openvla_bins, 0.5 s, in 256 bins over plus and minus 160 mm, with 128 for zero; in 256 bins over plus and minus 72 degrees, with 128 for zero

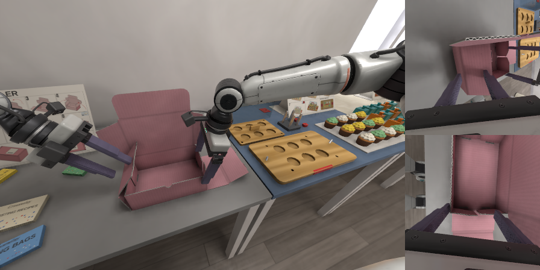R -3 98 471, -24 72 65, -19 -69 70, 121. L -248 94 400, 55 56 62, 78 -61 -15, 60. Base. Camera 440, 0 -80 -60

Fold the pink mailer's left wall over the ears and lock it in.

128 128 128 128 128 128 239 147 154 154 126 124 133 120 128 128 128
